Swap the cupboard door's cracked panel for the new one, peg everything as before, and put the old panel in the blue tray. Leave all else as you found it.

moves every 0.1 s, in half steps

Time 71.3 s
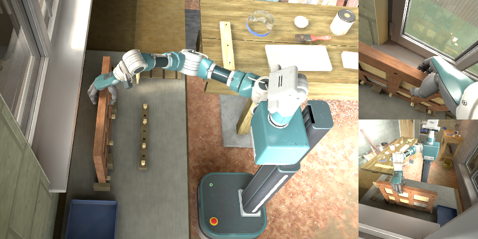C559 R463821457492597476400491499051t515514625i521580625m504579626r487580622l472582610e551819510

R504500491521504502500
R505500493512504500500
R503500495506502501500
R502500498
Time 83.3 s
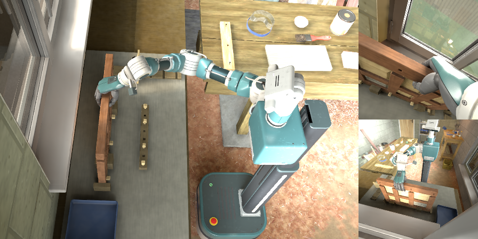C559 R466822456487597479401487501013t515533624i521564626m504557625r487559621l473575610e552821512

R510458498
hold
R510466498
hold
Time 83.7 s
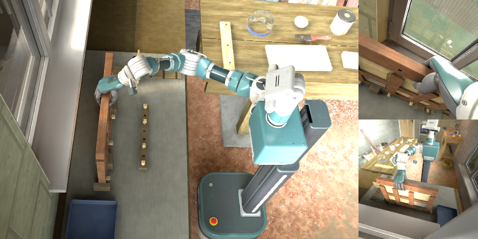C559 R466821456487597480401487501013t515533624i521564626m504557625r487559622l473575610e552821512

hold
R510464498498502502500
R510460498
R510458498498502502500
R510460498
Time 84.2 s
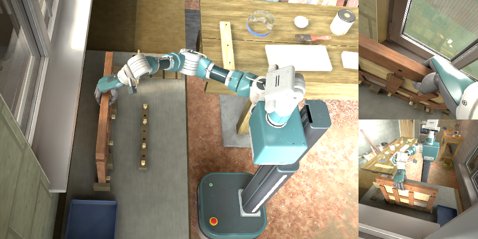C559 R466820456488597480401488501013t515533624i521564626m504557625r487559621l473575610e551820511

hold
hold
hold
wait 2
R510462498494502503500
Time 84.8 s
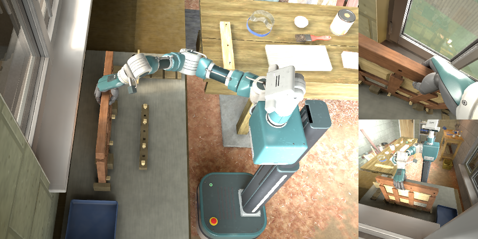C559 R466819456488597480401488501013t515533624i521564626m504557625r487559621l473575610e551819511

R510456498494502501500
R510454498e495478495
R510458498e495476497
Rm500497499l498507499e497492496
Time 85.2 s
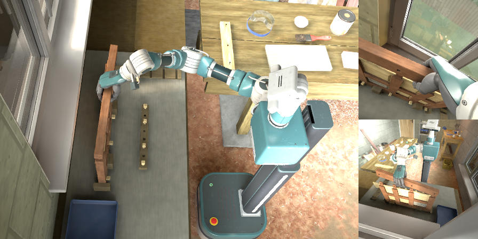C559 R468813455488597479401488501010t515533624i520563625m504553623r488555620l473575610e551815511

Rm500499499l497509499
Rl497510499
Rl498507499
R504494499t503526489l500501500
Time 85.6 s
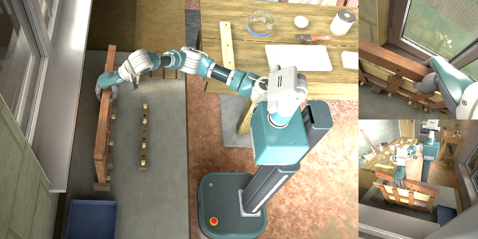C559 R467813455488597479401488501010t515533624i521563625m504554623r488555620l470586608e550815510

Rl502493501
hold
hold
R500500500489500498500
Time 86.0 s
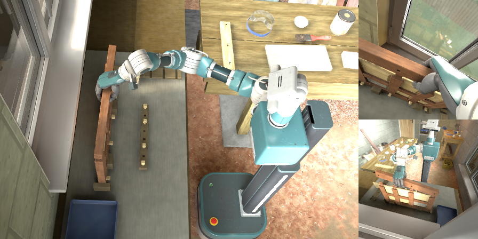C559 R467814455488597479401488501010t515533624i521563625m504554623r488555620l472579610e550816510

R496504501484498493500
R494508501484496491500
R494506501484496493500
R498500500485498495500
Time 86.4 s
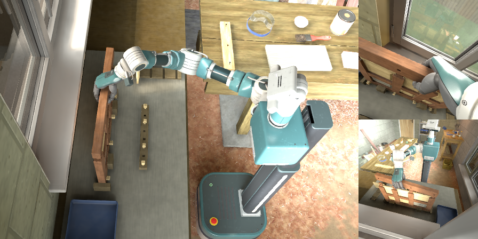C559 R465817456495596471400495499010t515533624i520563625m504554623r488555620l472579610e550817510

R500496500487498496500
R502494500489498498500
R502496498492500500500
Rm500498499r500499500l501498500
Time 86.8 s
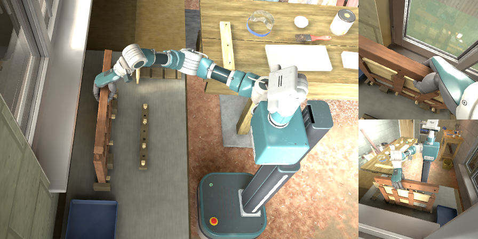C559 R465816456497594466400496499005t515537622i521561625m504553623r488555620l472579610e550818509

Rl501497500
R504498497
hold
Rl500501500
Rl499501500
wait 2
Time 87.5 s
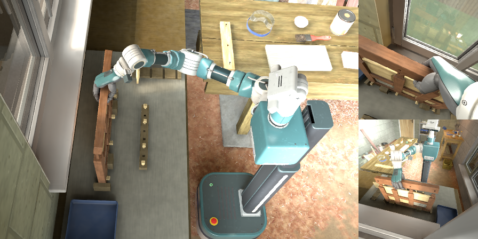C559 R465816456497594466400496499005t515537622i521561625m504553623r488555620l472577610e550818509

R502494498501500494500
R499492496504500487500
R497492494505500485500
R499492496508500486500
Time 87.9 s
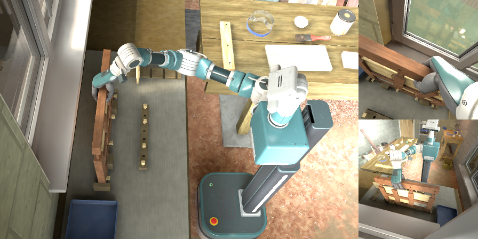C559 R465816455505595470400505499005t515537622i521561625m504553623r488555620l472577610e548814506

R502492498506500489500
R504490497505500493500
hold
hold
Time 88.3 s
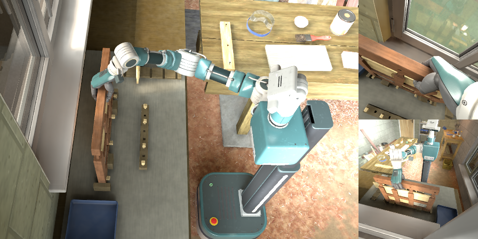C559 R465815456509596473400510499005t515537622i521561625m504553623r488555620l472577610e546811503

hold
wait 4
R516488499
R535480500
R565482500
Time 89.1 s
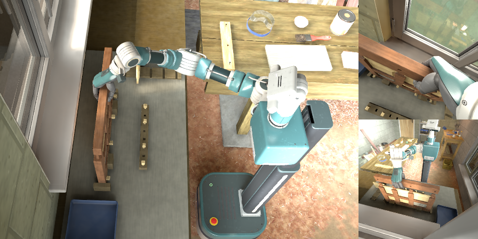C559 R468814456509596473400510499005t515537622i521561625m504553623r488555620l472577610e547811505

R589494500
R602514501
R598534500502498500500e537538556
R569564499e538542550
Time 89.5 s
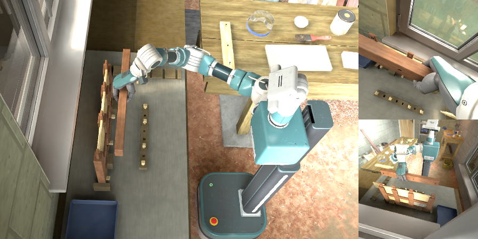C559 R487817456509596473400509499005t515537622i521561625m504553623r488555620l472577610e554818516

R538590497504500499500e536552538
R514606497504500501500
R504608497
R502608498504498501500
